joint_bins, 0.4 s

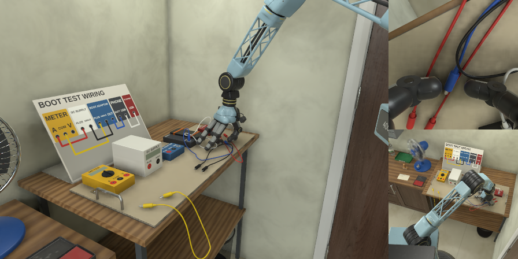R joints 52 57 11 90 -17 30 -79, 599 -520 16, 6 -4 -100, 68 73 1, 26, tips 0 -26 157, 30 121 160, 0 23 160, -30 124 157. Torso joints 596. Base. Camera 449 605 452, 24 -92 -32, -97 -26 0

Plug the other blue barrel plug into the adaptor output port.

128 129 128 128 128 127 128 44 128 128 128 128 128 128 128 128 128 128 128 128 128 128 128 128
